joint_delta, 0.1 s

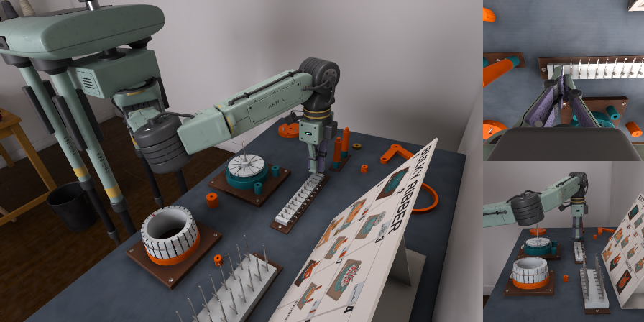R joints 32 101 -81 95 101 -98 66, 727 146 62, 0 0 -100, -3 -100 0, 1. Torso joints 579. Base. Camera 983 -438 516, -55 62 -55, 79 60 -11

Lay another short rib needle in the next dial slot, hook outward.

R548529529555542490632499 T499 B500500500
